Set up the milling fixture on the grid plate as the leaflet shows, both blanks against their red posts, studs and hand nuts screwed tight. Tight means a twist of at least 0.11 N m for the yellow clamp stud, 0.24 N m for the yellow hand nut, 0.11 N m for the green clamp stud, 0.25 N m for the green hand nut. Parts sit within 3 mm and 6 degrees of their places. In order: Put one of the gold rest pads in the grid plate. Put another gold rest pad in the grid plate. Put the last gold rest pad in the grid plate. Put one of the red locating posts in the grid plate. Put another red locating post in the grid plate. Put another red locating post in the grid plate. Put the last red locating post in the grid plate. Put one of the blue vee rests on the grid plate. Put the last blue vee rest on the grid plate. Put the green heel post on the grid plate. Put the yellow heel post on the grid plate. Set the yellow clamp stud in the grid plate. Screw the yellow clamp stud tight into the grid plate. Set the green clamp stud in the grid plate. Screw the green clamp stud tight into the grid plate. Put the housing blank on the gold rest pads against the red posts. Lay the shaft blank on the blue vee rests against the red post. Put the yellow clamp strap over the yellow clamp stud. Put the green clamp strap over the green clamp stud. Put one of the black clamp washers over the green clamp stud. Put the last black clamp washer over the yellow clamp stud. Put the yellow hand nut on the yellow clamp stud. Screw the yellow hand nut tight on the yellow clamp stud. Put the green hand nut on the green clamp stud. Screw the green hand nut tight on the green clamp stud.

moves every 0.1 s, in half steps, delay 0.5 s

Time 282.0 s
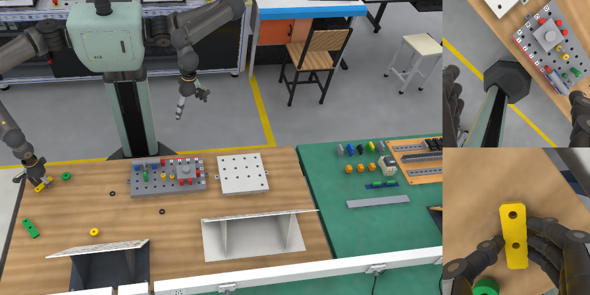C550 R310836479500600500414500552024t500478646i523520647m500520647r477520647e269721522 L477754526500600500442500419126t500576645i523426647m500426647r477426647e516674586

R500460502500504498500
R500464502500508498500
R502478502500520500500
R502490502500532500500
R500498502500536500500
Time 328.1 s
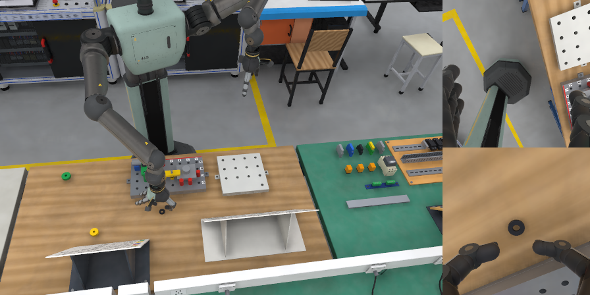C550 R448829448500600500404500528035t500472629i523601631m500525631r477602630e395724490 L540754568500600500474500403126t500576645i523426647m500426647r477426647e555674639

hold
hold
hold
Rt500504500i500502498m500497500
Rt500507500m500493500
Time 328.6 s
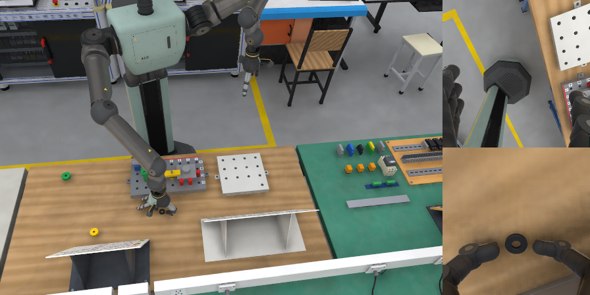C550 R448840449500600500404500528035t500472629i523601631m500525631r477602630e399732492 L540754568500600500474500403126t500576645i523426647m500426647r477426647e555674639

Rt500510500m500490500
Rt500500499m500499499
Rt500502499i500499500m500497498r500498502
Ri500496503m500497498r500494505
Rt500502499i500494505m500496499r500492506
Rt500503499i500494505m500497499r500493506
Ri500495504m500497499r500494505
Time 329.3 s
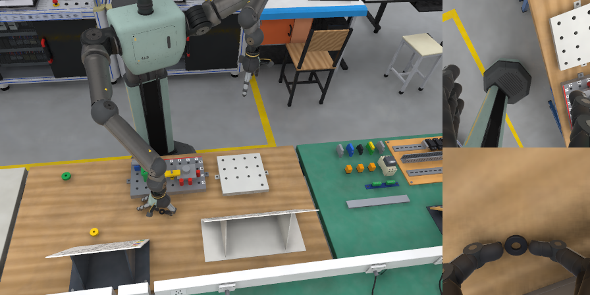C550 R448840449500600500404500528024t500478629i523601631m500519631r477602630e399732492 L540754568500600500474500403126t500576645i523426647m500426647r477426647e555674639

Rt500503499i500495504r500494505
Rm500496499
R500498502t500503499
R502488500
R502476500t500504499i500496503
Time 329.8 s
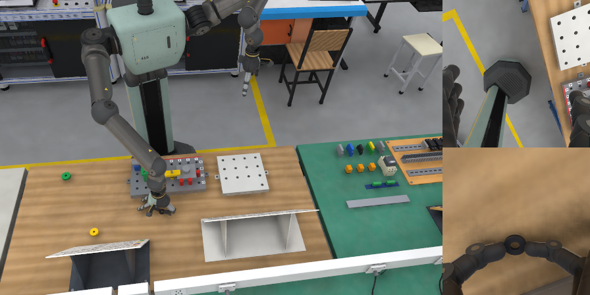C550 R447840449499600500404499529020t500479628i523597634m500517629r477597634e399732492 L540754568500600500474500403126t500576645i523426647m500426647r477426647e555674639

R498462502
R496440502
R496416502
R498410506500502500500e486442490
R500424516500510500500
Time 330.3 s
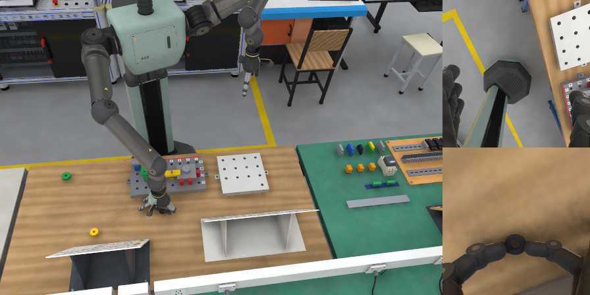C550 R448838449499600501404499528019t500480629i523593637m500517630r477593638e400731492 L540754568500600500474500403126t500576645i523426647m500426647r477426647e555674639

R503444530500524500500
R505464544502538500500
R509476556502548500500e488492498
R509482560500552500500e492484500
R509484562500552500500e496480500
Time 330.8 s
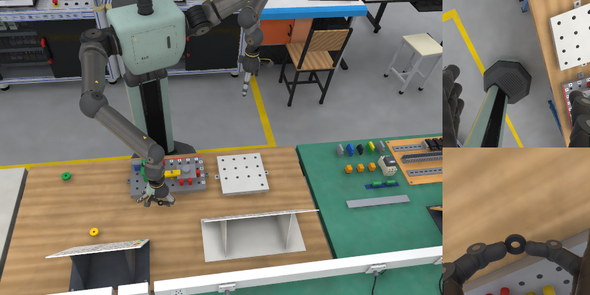C550 R448820450500600500405500530019t500480629i523592638m500517630r477591638e393720489 L540754568500600500474500403126t500576645i523426647m500426647r477426647e555674640

R509486562502552500500e502484502
R507490562502550500500e498496500
R509490562500552500500e506492502
R509494564500552500500m500494498e510492502
R509494564502552500500e510496502
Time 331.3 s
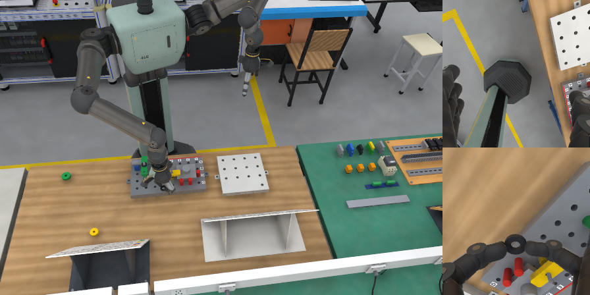C550 R450811463500600499424500565019t500480629i523592638m500517630r477591638e387714488 L540753568500600500474500403126t500576645i523426647m500426647r477426647e555673639

R507500560502550500500e512494502
R507508554502548500500e514500502
R507520538500536500500e512512500
R500538522e516524502
R498536508e510524500
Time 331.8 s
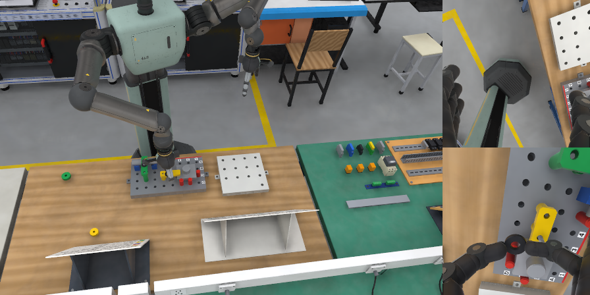C550 R453809480500600499464501593019t500480629i523592638m500517630r477591638e386710488 L540753568500600500474500403126t500576645i523426647m500426647r477426647e555674639

R498516502
R498502502
hold
hold
R498500500500500496500
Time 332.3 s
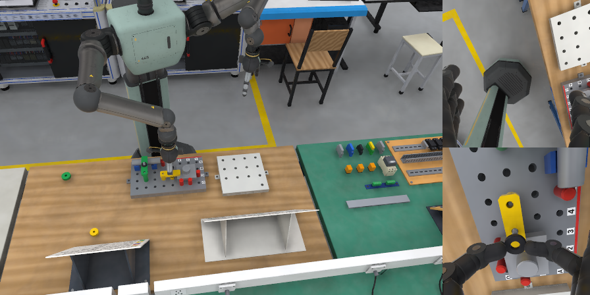C550 R455815490499600499493500600019t500480629i523592638m500517630r477591638e390712488 L540754568500600500474500403126t500576645i523426647m500426647r477426647e555674639

R498506498500500488500
R498508498500500486500
R496508500
R498508502
R498510502
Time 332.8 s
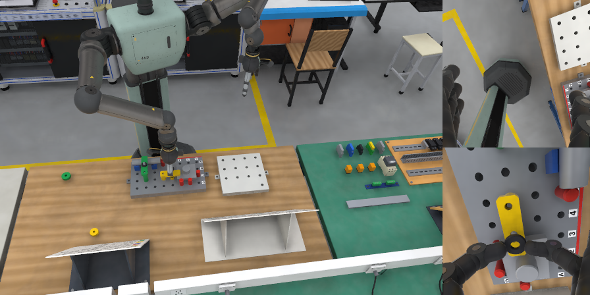C550 R455817490499600500493500600019t500480629i523592638m500517630r477591638e390714488 L540754568500600500474500403126t500576645i523426647m500426647r477426647e555674639

R498510502
R498512502
R498510502
R498510500
R498506500
